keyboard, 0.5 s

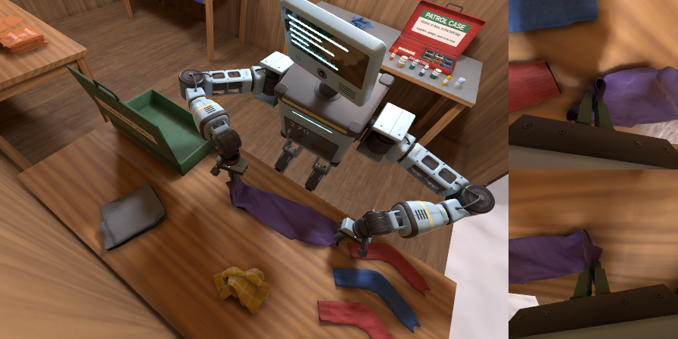R 12 826 539, 15 99 -7, -90 17 41, 7. L 445 907 342, -24 96 11, -88 -26 39, 7. Base. Camera 941, 9 81 58, 99 -11 0

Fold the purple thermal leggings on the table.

R> d54 r20 s27 i2 j5 L> d1 f1 i3 e1 j6 x1
